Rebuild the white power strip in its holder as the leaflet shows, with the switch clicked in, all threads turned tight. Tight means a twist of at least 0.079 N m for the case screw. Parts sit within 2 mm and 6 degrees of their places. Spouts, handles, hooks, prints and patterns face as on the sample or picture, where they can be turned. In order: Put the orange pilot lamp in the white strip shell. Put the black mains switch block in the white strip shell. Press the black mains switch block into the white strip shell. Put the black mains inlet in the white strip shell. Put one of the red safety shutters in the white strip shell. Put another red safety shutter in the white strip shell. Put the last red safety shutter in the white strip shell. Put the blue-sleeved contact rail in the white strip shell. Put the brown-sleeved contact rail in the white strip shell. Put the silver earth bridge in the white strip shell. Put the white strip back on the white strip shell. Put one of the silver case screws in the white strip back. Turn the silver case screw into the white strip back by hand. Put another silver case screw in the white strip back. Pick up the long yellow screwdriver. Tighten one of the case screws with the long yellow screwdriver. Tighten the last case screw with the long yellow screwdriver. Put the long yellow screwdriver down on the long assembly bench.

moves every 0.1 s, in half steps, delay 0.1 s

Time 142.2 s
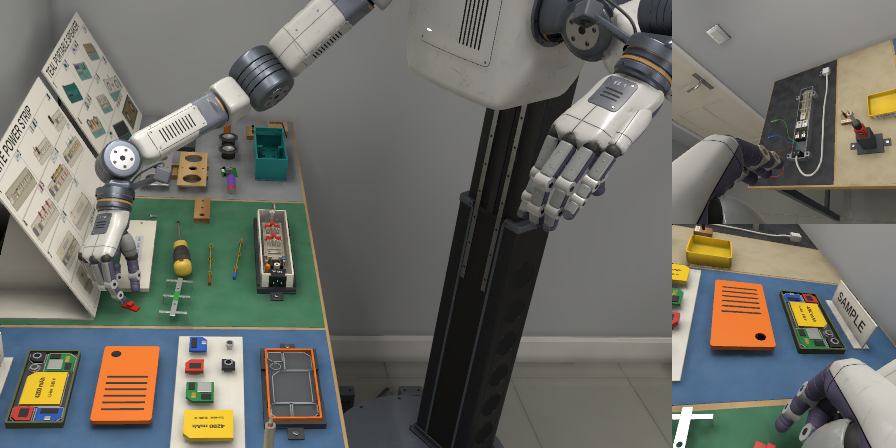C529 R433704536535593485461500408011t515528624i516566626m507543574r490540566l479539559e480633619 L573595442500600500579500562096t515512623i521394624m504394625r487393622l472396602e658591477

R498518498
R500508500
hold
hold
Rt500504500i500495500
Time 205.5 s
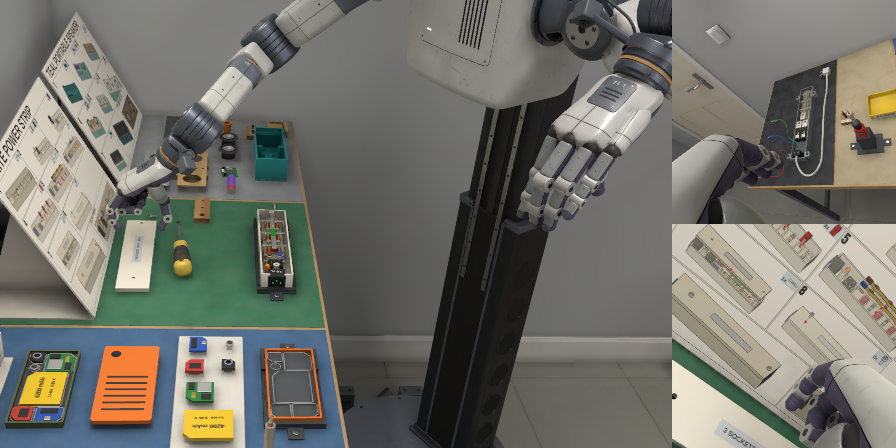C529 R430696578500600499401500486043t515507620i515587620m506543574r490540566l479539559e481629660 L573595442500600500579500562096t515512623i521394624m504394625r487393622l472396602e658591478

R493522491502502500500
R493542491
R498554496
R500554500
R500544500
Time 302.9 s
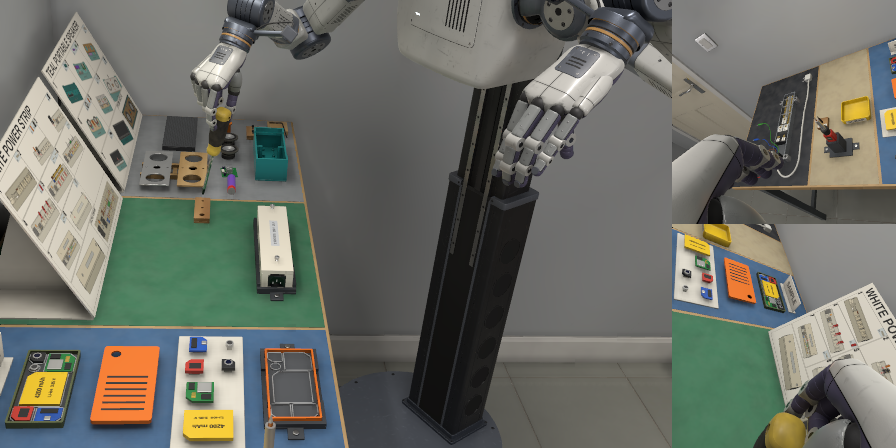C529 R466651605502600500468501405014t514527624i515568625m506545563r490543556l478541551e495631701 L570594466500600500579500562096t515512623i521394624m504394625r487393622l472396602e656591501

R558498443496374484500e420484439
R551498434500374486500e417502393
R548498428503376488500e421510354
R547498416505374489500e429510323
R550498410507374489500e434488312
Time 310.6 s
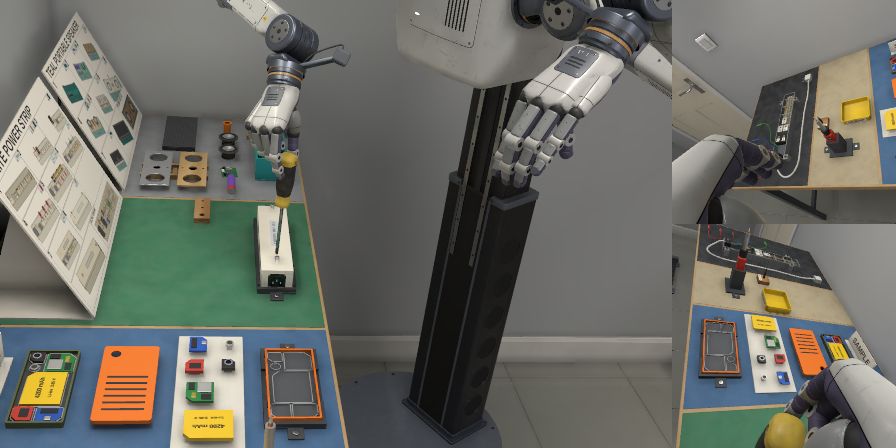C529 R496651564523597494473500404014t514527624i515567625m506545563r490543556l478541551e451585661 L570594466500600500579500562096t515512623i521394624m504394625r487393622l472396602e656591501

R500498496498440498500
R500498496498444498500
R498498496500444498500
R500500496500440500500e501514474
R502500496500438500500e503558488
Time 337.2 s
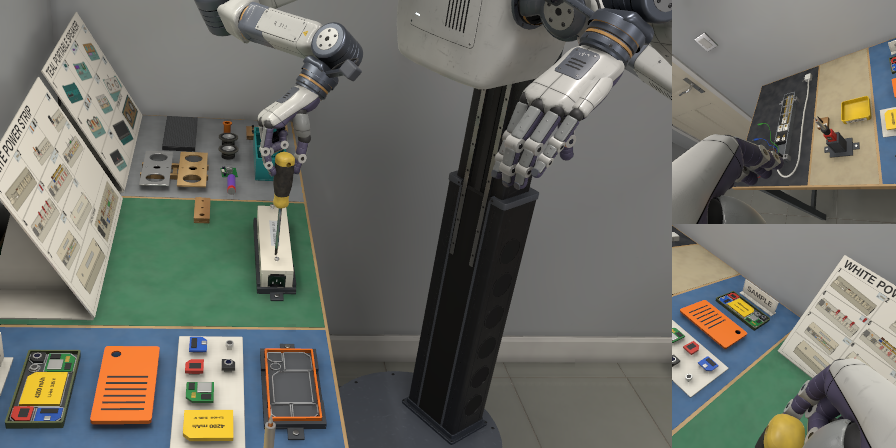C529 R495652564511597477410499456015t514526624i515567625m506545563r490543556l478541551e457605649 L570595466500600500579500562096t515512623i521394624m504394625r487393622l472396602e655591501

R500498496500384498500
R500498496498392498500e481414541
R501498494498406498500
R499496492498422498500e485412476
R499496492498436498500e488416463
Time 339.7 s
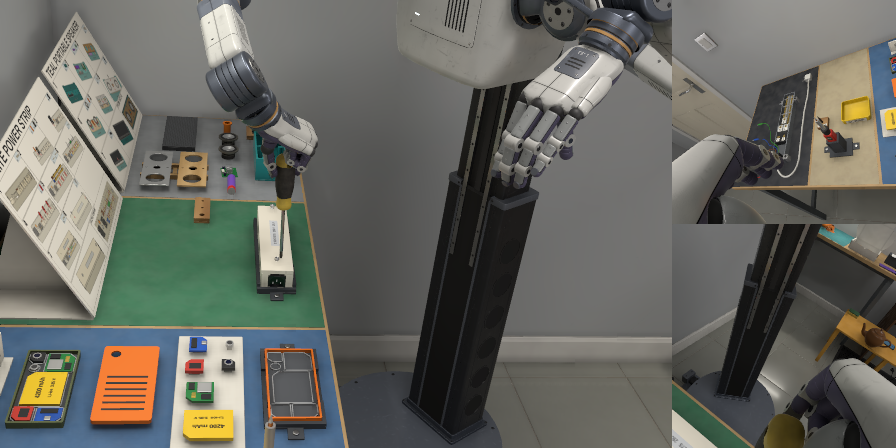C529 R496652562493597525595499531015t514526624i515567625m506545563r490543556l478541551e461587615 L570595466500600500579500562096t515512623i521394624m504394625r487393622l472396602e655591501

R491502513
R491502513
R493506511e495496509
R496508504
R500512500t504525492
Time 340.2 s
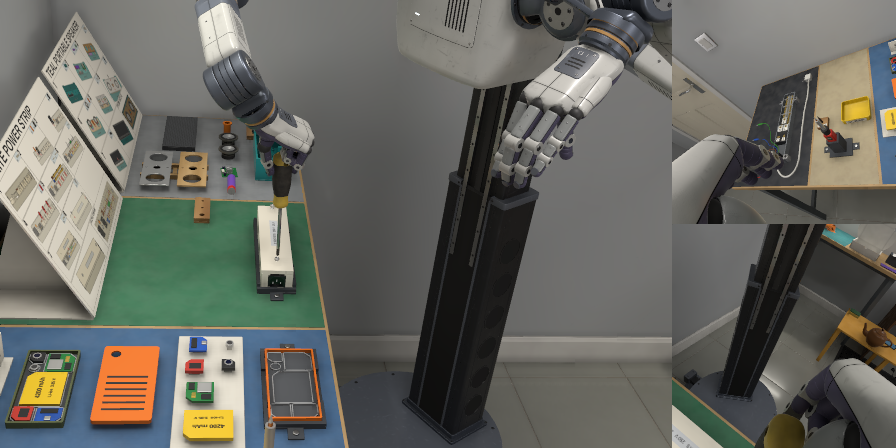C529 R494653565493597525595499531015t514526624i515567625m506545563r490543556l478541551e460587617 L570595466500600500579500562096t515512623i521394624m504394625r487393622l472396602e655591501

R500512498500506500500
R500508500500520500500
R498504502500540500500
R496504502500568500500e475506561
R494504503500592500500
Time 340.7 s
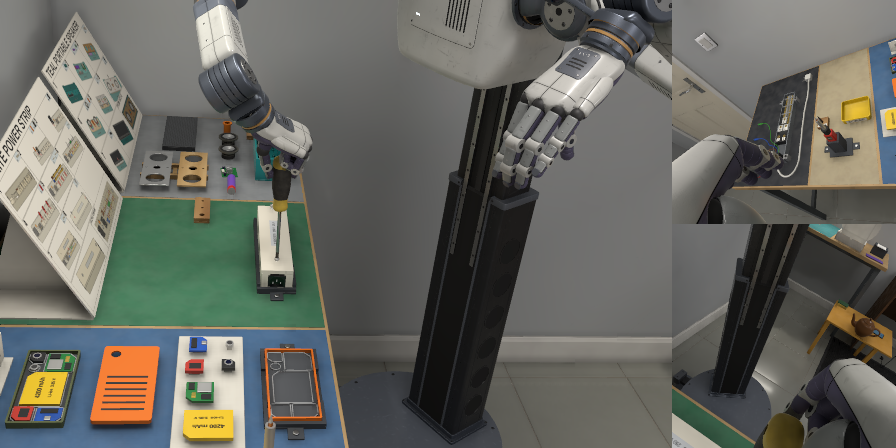C529 R495654564497596526599499514015t516526624i515567625m506545563r490543556l478541551e458588623 L570595466500600500579500562096t515512623i521394624m504394625r487393622l472396602e655591501

R495504505500608500500e466500609
R497504506500618500500
R497504506500622500500e476484626
R497504506500618500500
R498504504498598500500t501526492e489456578
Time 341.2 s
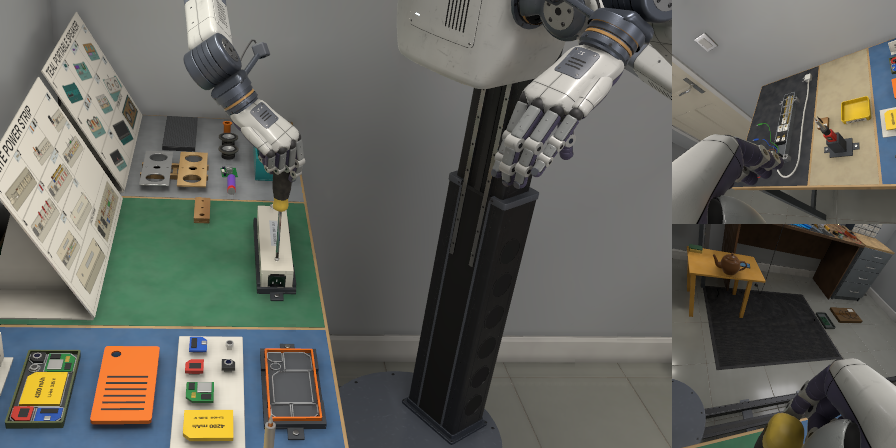C529 R494654565517596521579500438015t516526624i515567625m506545563r490543556l478541551e452587644 L570595466500600500579500562096t515512623i521394624m504394625r487393622l472396602e655591501

R500502504498576500500
R500504502500562500500
R500504502500558500500e498458514
R502504502500556500500
R505504505500552500500
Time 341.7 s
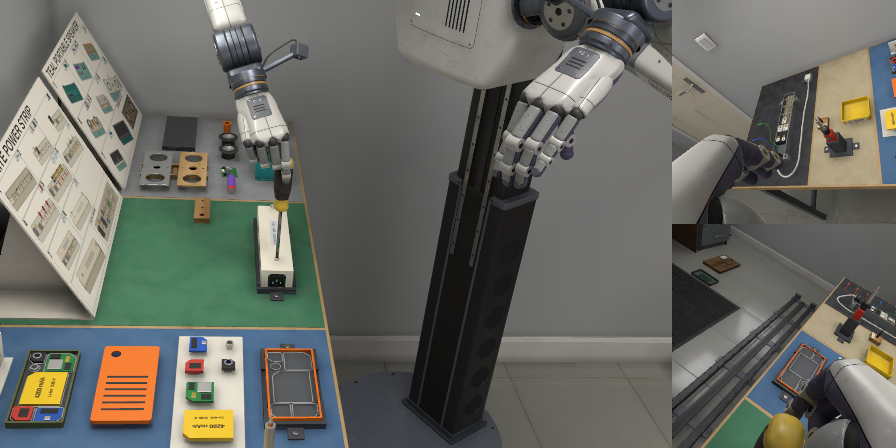C529 R494654565526597505520499402014t515526624i515567625m506545563r490543556l478541551e450576657 L570595466500600500579500562096t515512623i521394624m504394625r487393622l472396602e655591501

R504504504500554498500
R500504504500554500500
R500504502500560500500
R500504502500580502500e515578510
R502504502500600502500
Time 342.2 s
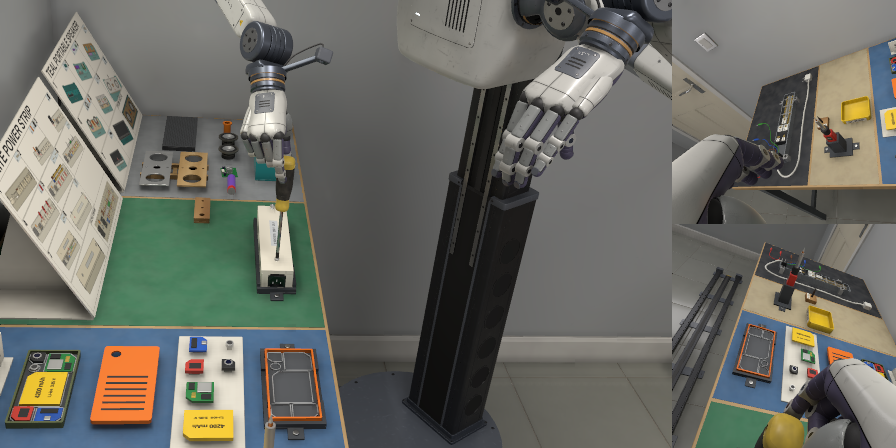C529 R495654565526596493474500403014t515526624i515567625m506545563r490543556l478541551e452588664 L570595466500600500579500562096t515512623i521394624m504394625r487393622l472396602e655591501

R504504500500614502500e520594447
R504504498500616500500
R504504498500608500500e533584400
R504502500500594500500
R502502500500570502500
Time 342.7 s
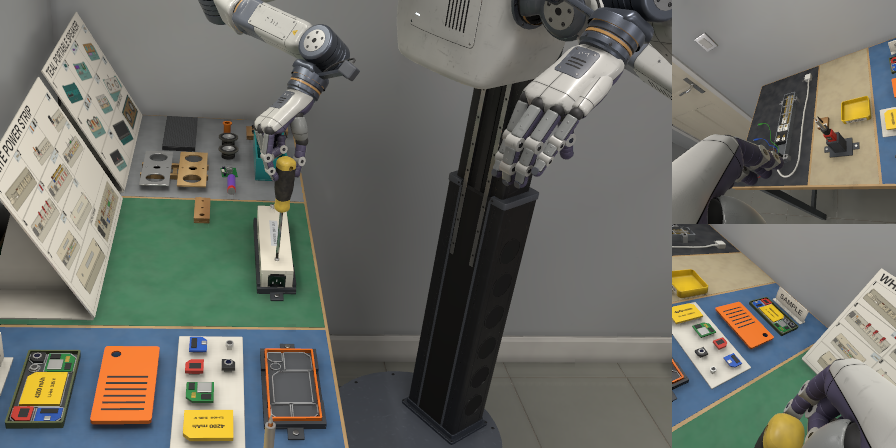C529 R495654565511596475409500459014t515526624i515567625m506545563r490543556l478541551e458608647 L570595466500600500579500562096t515512623i521394624m504394625r487393622l472396602e655591501

R502502500500546502500
R500502500502522502500
hold
hold
R500502500500502500500
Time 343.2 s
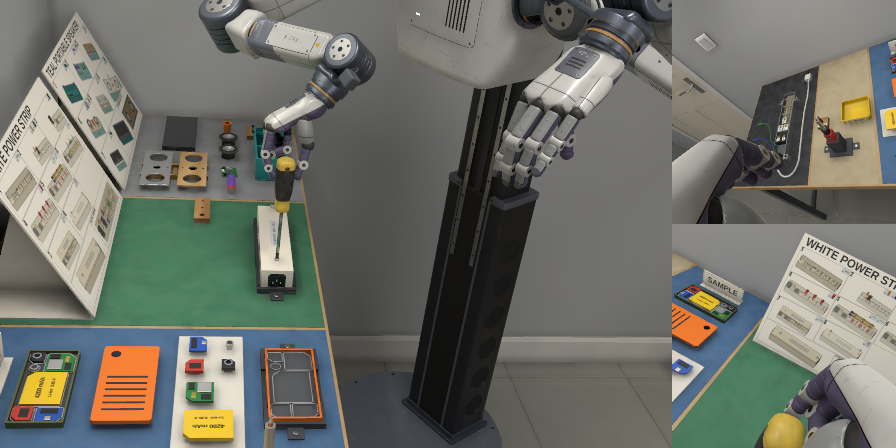C529 R495654565503596474401499485014t515526624i515567625m506545563r490543556l478541551e462613641 L570595466500600500579500562096t515512623i521394624m504394625r487393622l472396602e655591501

hold
hold
hold
R500498500e496492496
R500492500500498500500
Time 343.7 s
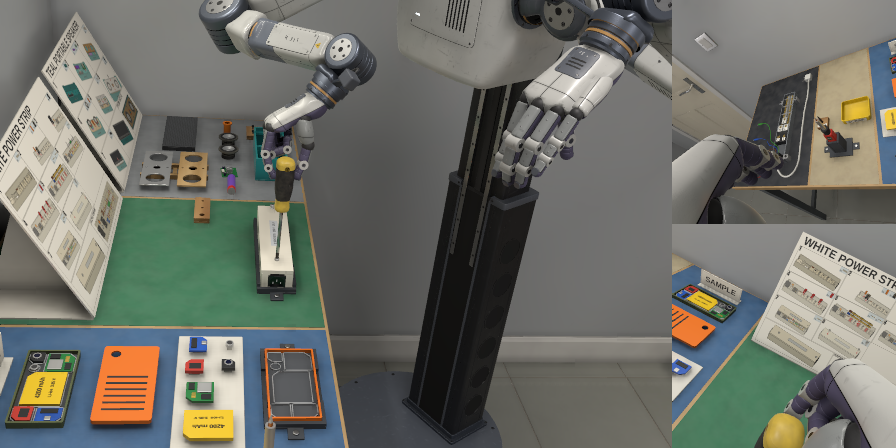C529 R495654565503596474401499486014t515526624i515567625m506545563r490543556l478541551e462613640 L570595466500600500579500562096t515512623i521394624m504394625r487393622l472396602e655591501

R500486500500488500500
R498484498500472500500
R496488498500446500500
R496496498500422500500e465440583
R496500498500398500500
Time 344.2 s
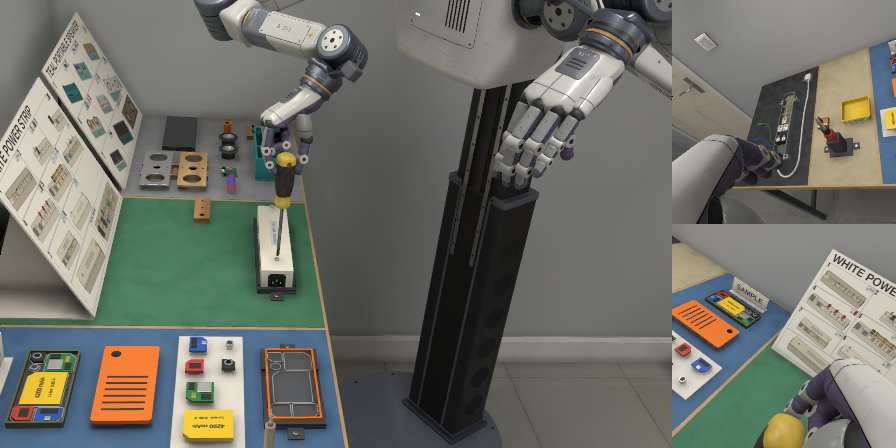C529 R495652564509597475407499463015t515526624i515567625m506545563r490543556l478541551e459608645 L570595466500600500579500562096t515512623i521394624m504394625r487393622l472396602e655591501

R498500498500384498500e469410598
R498498496500386498500t500526491
R497496494500392498500
R499496492498406498500e484418504
R499496492498422498500e484410480
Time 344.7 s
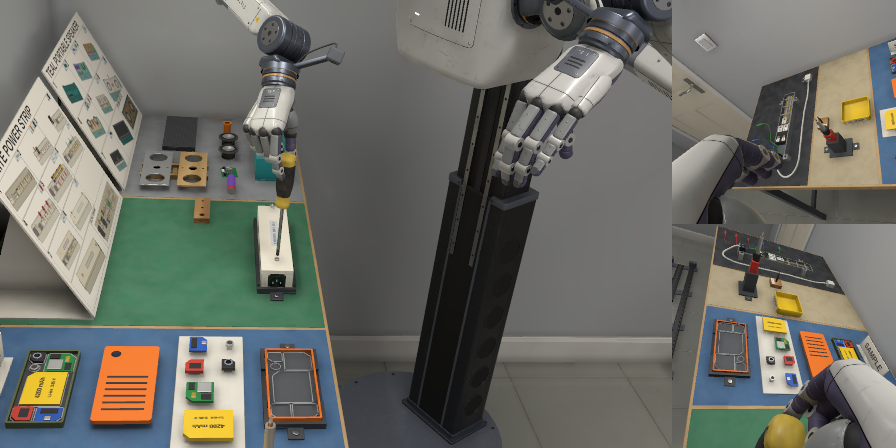C529 R496652564525597495478500402014t513526624i515567625m506545563r490543556l478541551e451585662 L570595466500600500579500562096t515512623i521394624m504394625r487393622l472396602e655591501

R497498494500436498500t503525492e488416463
R496498496500442500500
R497498494500442500500
R501498494500438500500e501528476
R503498494500432498500t504526492e504566483
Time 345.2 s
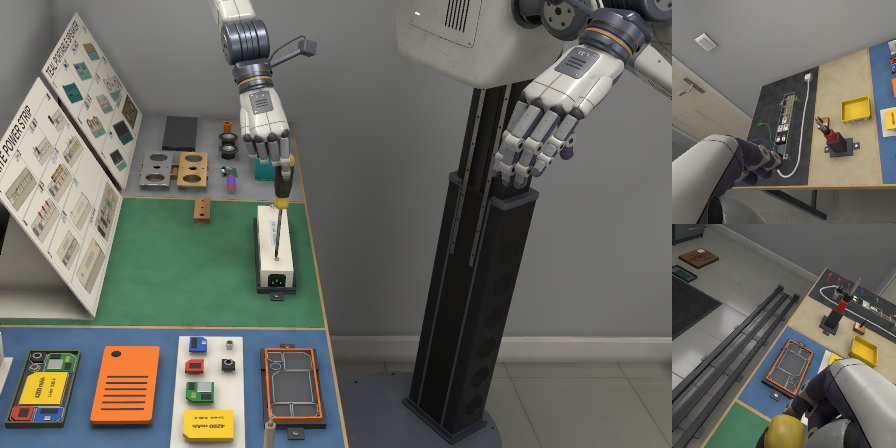C529 R495652563525597508528501404014t513526624i515567625m506545563r490543556l478541551e450575654 L570595466500600500579500562096t515512623i521394624m504394625r487393622l472396602e655591501

R504500498500430498500e508578479
R504500496500418500500
R505500495500396500500
R507498491500380500500
R507500491500376500500e531512368
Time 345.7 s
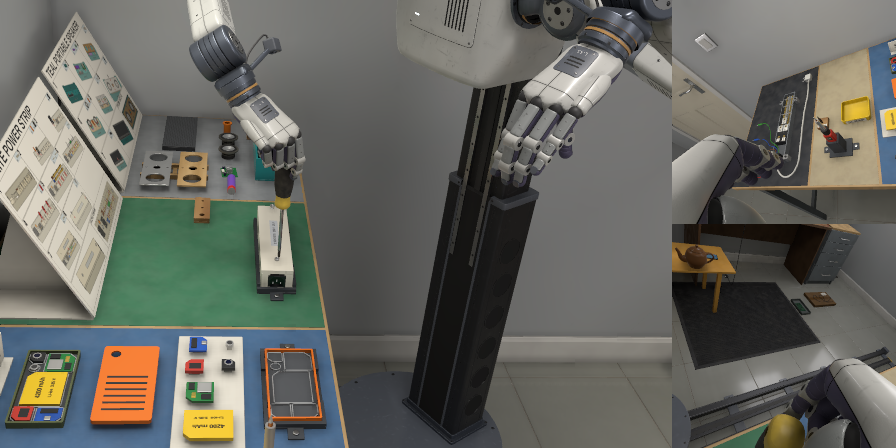C529 R496652563513596523587500450014t514526624i515567625m506545563r490543556l478541551e453588639 L570594466500600500579500562096t515512623i521394624m504394625r487393622l472396602e655591501

R507500493500384502500e536496373
R506500497500394502500e538490391
R504498502500418502500
R502500502500442502500e524486443
R500500502502468502500
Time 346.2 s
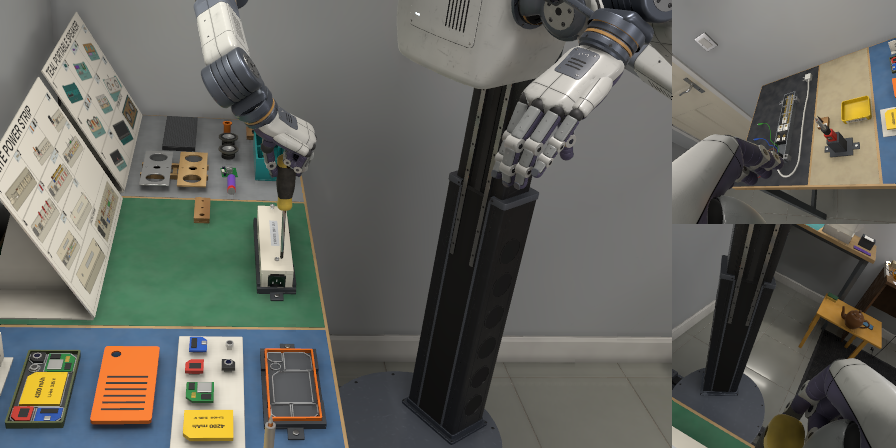C529 R496652562493596525597500526014t514526624i515567625m506545563r490543556l478541551e460587616 L570595466500600500579500562096t515512623i521394624m504394625r487393622l472396602e655591501

hold
hold
hold
Rt504526491i504477492
hold
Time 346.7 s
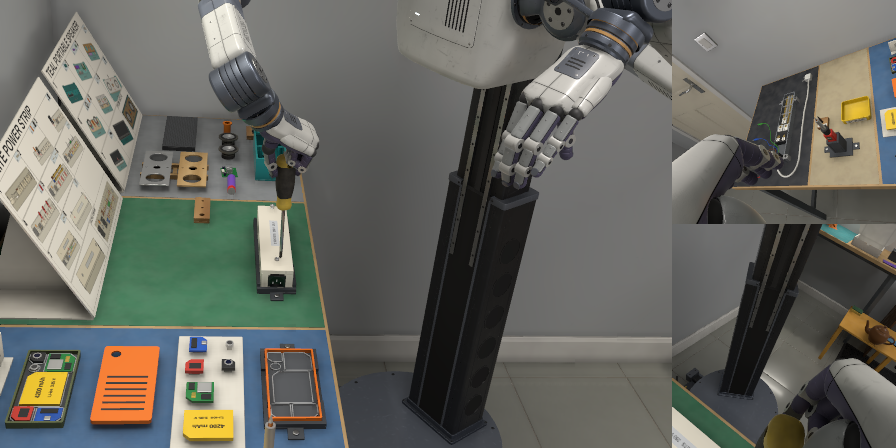C529 R496652562491596526595500531014t514526624i515567625m506545563r490543556l478541551e461586614 L570595466500600500579500562096t515512623i521394624m504394625r487393622l472396602e655591501

R496500504
R493502509
R491502513
R493504513
R495508509
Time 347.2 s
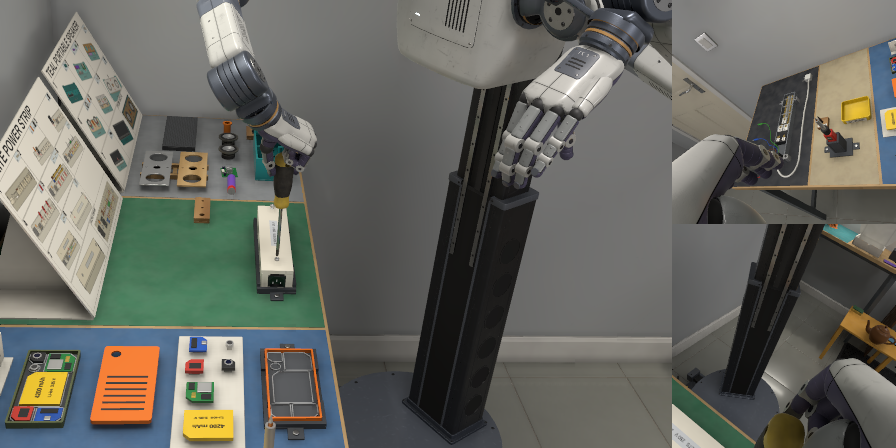C529 R495652564491596526595501531014t515526624i515567625m506545563r490543556l478541551e461586616 L570595466500600500579500562096t515512623i521394624m504394625r487393622l472396602e655591501

R498512504
R500512500500506500500
R500510498500518500500e494500515
R498508500500542500500e484502536
R496508502500568500500e475504559
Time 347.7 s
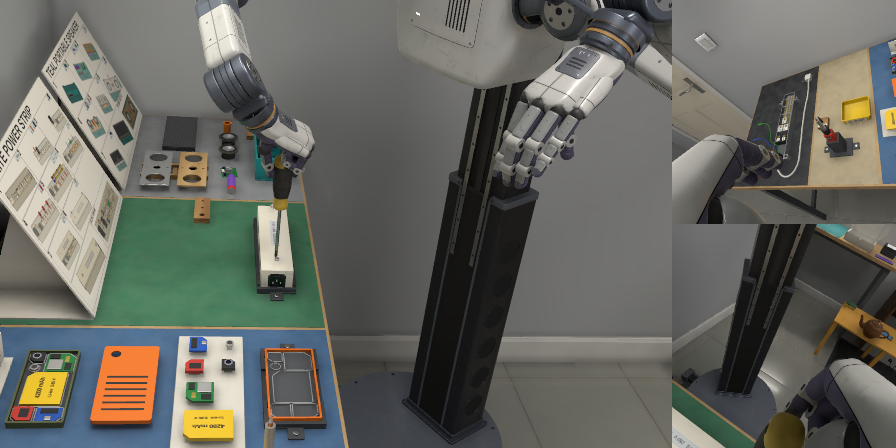C529 R495654564493596526597501524014t516527624i515567625m506545563r490543556l478541551e460587617 L570595466500600500579500562096t515512623i521394624m504394625r487393622l472396602e655591501

R493508505500596500500e466508593
R493508505498616500500e464502619
R493508507498626500500e467496635
R497508506500626500500e476486626
R499508506500610498500e486480602
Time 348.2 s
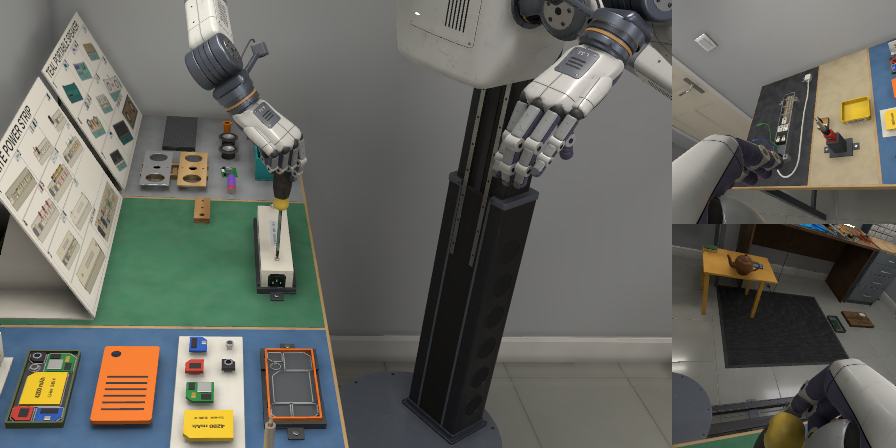C529 R494654565516596521576501435014t516527624i515567625m506545563r490543556l478541551e451586645 L570595466500600500579500562096t515512623i521394624m504394625r487393622l472396602e655591501

R498508504500592498500e490462572
R498508504500580500500e493452547
R498508502500574500500e495444527
R500508504500562500500e498456514
R503508506500556500500e500486518
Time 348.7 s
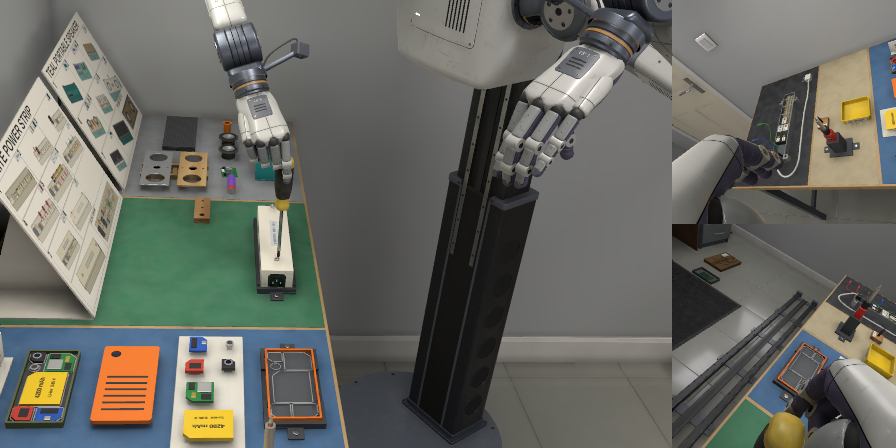C529 R495654565525596507524501403014t516527624i515567625m506545563r490543556l478541551e450577655 L570595466500600500579500562096t515512623i521394624m504394625r487393622l472396602e655591501

R503508506500554500500e503520524
R503510506500558498500
R500510504502570500500
R500510504502584500500
R500508502500600500500t501525492i504476492e517594494
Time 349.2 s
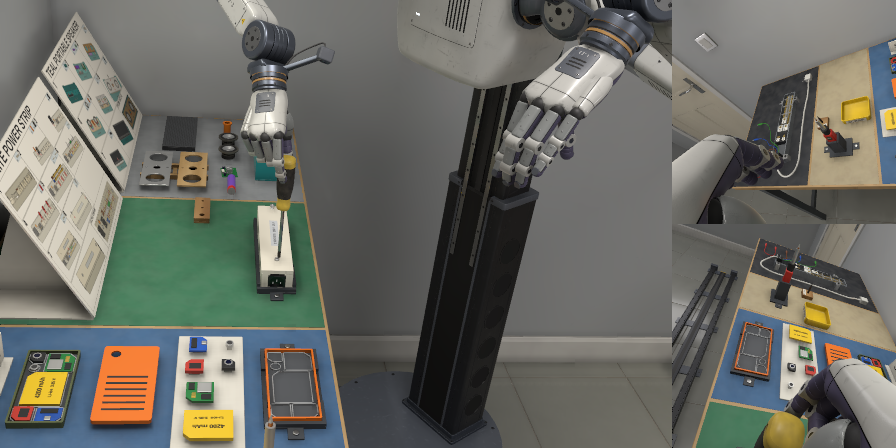C529 R495654565525596492468501405014t516527624i515567625m506545563r490543556l478541551e451586662 L570594466500600500579500562096t515512623i521394624m504394625r487393622l472396602e655591501

R500508502500614500500e521594455
R502508502500620500500e527594418
R504508500500616500500e534590397
R504508500500598500500e537576403
R504508500502570502500e531554424
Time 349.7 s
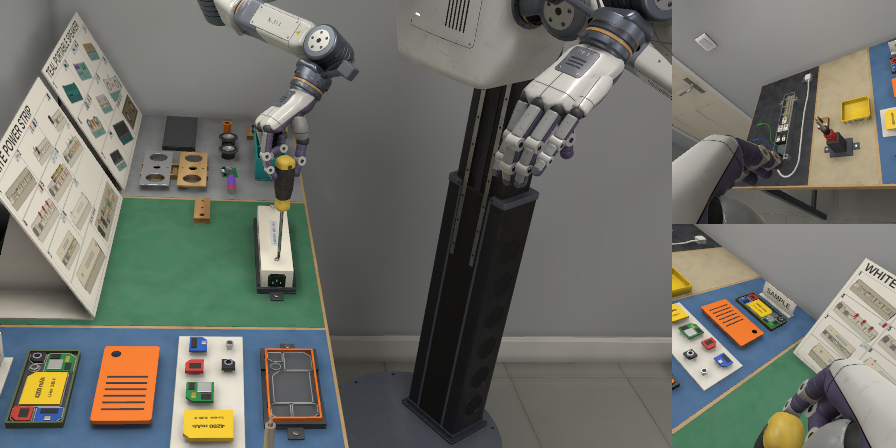C529 R495654565512596475408501460014t515527624i516567625m506545563r490543556l478541551e456603651 L570594466500600500579500562096t515512623i521394624m504394625r487393622l472396602e655591501

R502508502502542502500
R500508502502520500500
hold
hold
hold
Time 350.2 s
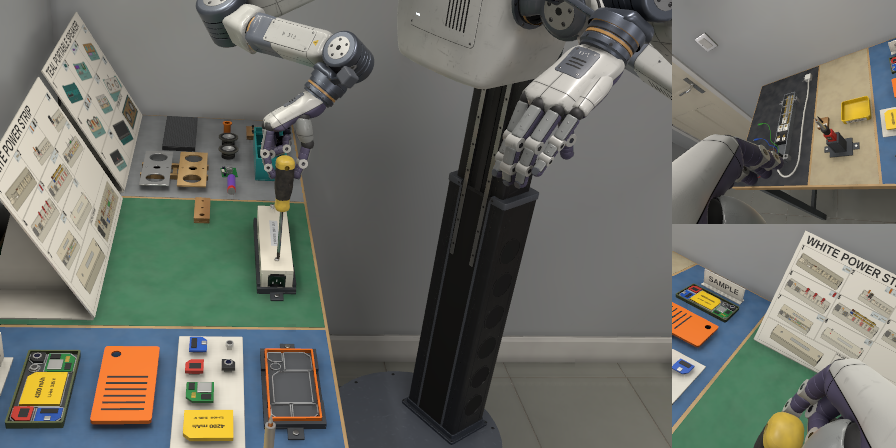C529 R495654565505596473401501485014t515527624i516567625m506545563r490543556l478541551e460610641 L570594466500600500579500562096t515512623i521394624m504394625r487393622l472396602e655591501

R500502500
R500496500
R500490500500490500500
R500486498500476500500
R498488500500452500500
R498494498500428500500e468442572
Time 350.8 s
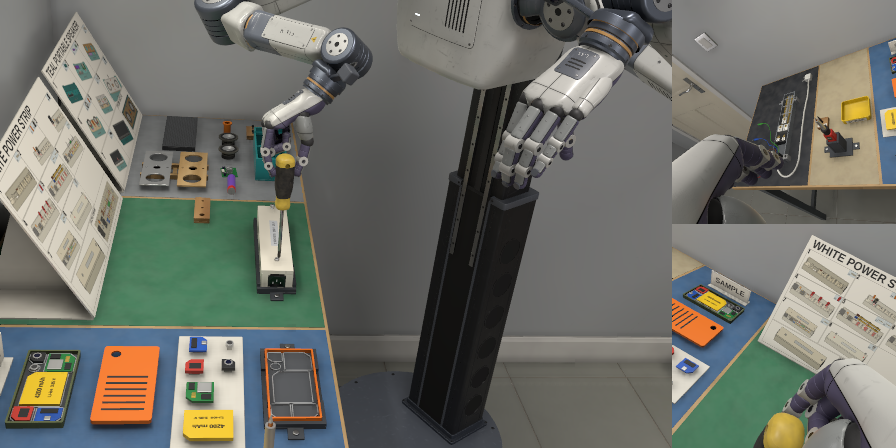C529 R495652564507596474403501475014t515527624i516567625m506545563r490543556l478541551e458607644 L570595466500600500579500562096t515512623i521394624m504394625r487393622l472396602e655591501

R496500498500400500500
R496500496500384500500e471412596
R496500496500384498500
R497498494500392498500
R499498494500404498500t504525491e485420508
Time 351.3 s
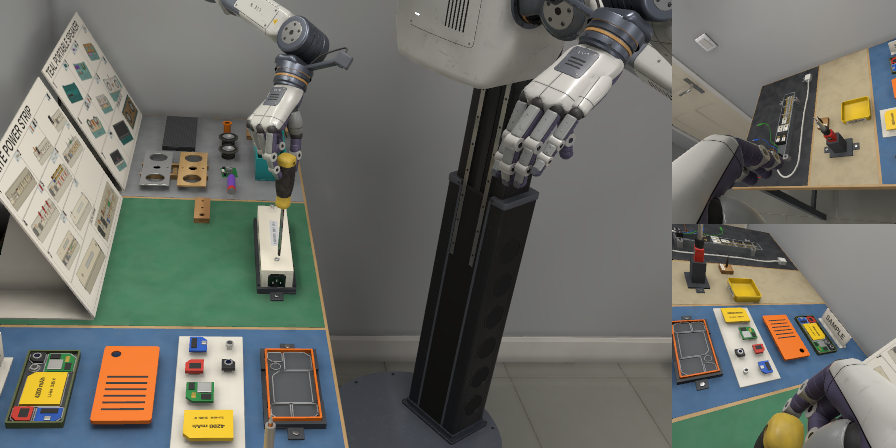C529 R495652564522597487446501416014t514527624i516567625m506545563r490543556l478541551e452592660 L570594466500600500579500562096t515512623i521394624m504394625r487393622l472396602e655591501

R501496492498420498500e485410478
R499496492498436498500
R497498494500442498500
R498500496500442500500
R499498494500438500500e501524476
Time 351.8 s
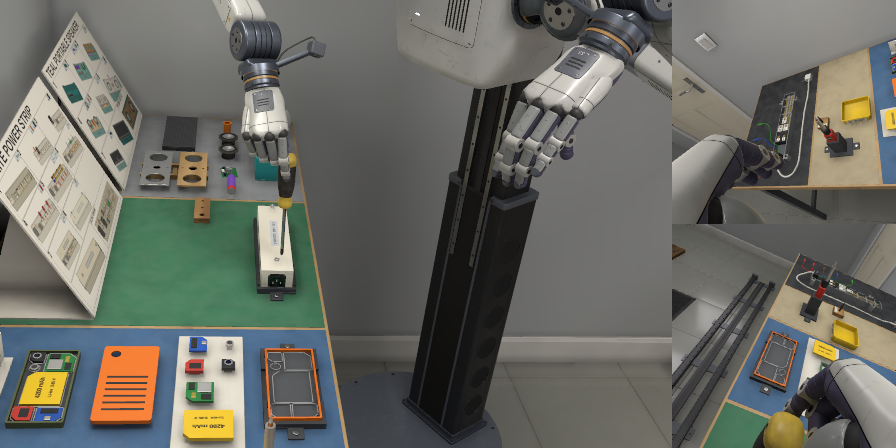C529 R495652564527596504508502400014t516527624i516568625m506545563r490543556l478541551e450574656 L570595466500600500579500562096t515512623i521394624m504394625r487393622l472396602e655591501

R502498496500434500500e504566483
R504500498500430498500e508582479
R504500498500420498500
R505500493500398500500
R505498491500382500500
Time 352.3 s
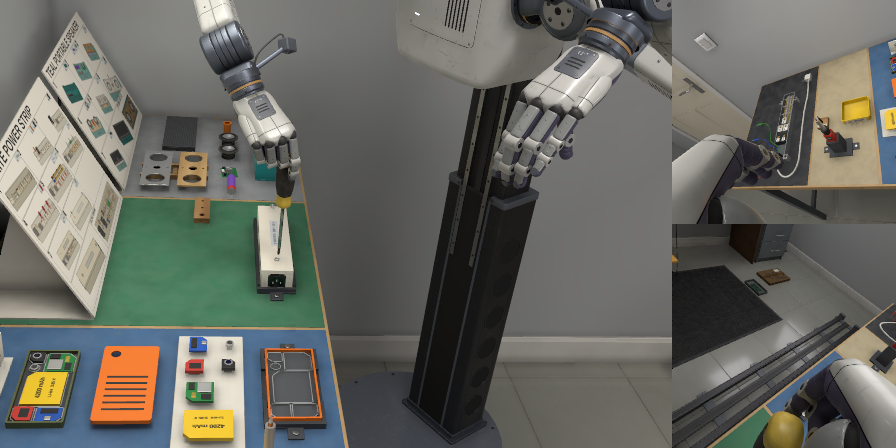C529 R495652563521596517559502419014t516527624i516568625m506545563r490543556l478541551e451584649 L570595466500600500579500562096t515512623i521394624m504394625r487393622l472396602e655591501

R509500491500376500500e529512372
R507500493500380500500e536498373
R506500497500388502500e539492385
R504498500500412502500
R502500502500440502500e524488445
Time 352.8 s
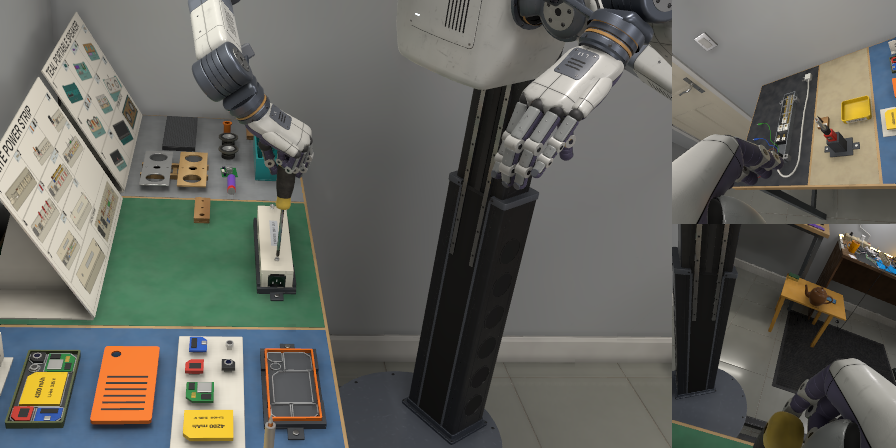C529 R496652562496596527599501511014t516527624i516568625m506545563r490543556l478541551e459587618 L570595465500600500579500562096t515512623i521394624m504394625r487393622l472396602e655591501

R500500500500466502500
hold
hold
R500500500500500500500
hold
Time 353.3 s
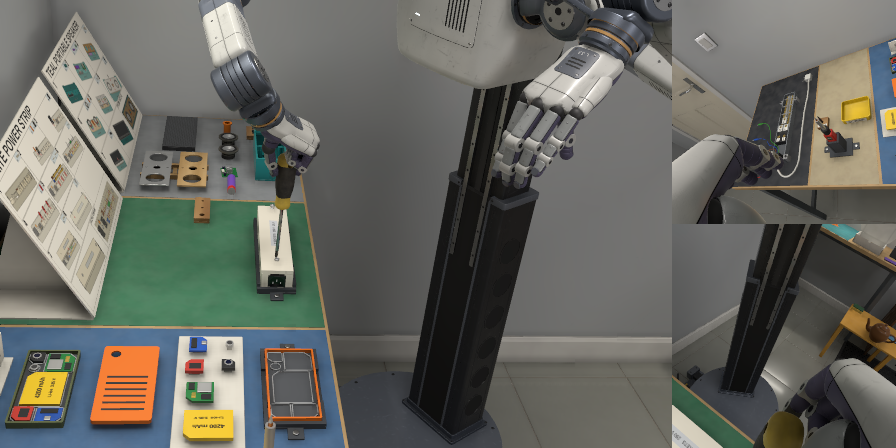C529 R496652562490596525595502531014t516527624i516568625m506545563r490543556l478541551e461586614 L570595466500600500579500562096t515512623i521394624m504394625r487393622l472396602e655591501

R500500502
R503500506e496492504
R503502512
R503504510
R501508508
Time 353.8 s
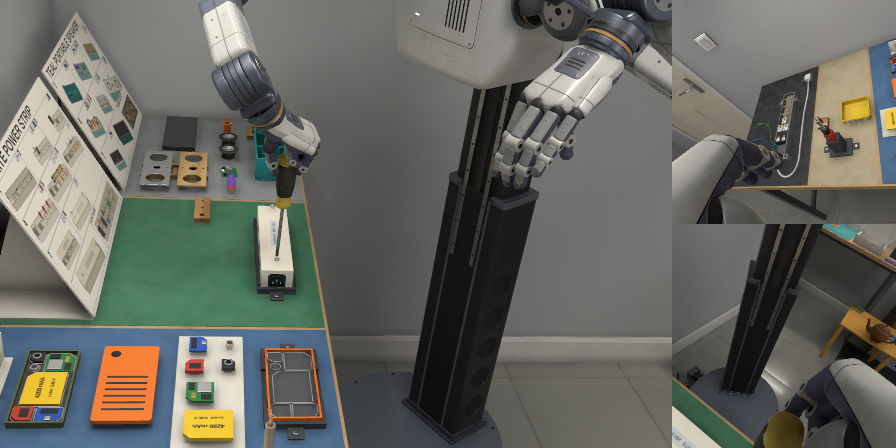C529 R496652563490596525595502532014t516527624i516568625m506545563r490543556l478541551e461585615 L570595466500600500579500562096t515512623i521394624m504394625r487393622l472396602e655591501

R500512502
R500514500500502500500
R500510498500516500500
R498504498500534500500
R494504499500560500500t501524492i503475491e478504549
